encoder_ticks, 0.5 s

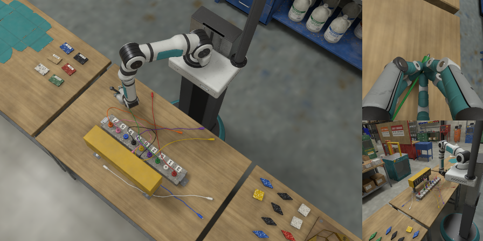R joints 28 70 110 86 -44 109, 330 -337 57, -28 -63 -72, -78 59 -22, 7, tips 0 -11 145, 10 -3 144, 6 9 144, -6 11 145, -11 -5 145. Torso joints 935. Base. Camera 1022 525 1965, -37 -22 -90, -61 79 6
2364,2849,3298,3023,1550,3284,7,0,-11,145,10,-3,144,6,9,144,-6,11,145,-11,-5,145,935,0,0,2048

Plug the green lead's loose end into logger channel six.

2362,2826,3318,3023,1550,3282,0,0,-7,143,6,-1,141,3,4,141,-4,5,142,-4,-1,141,935,0,0,2048
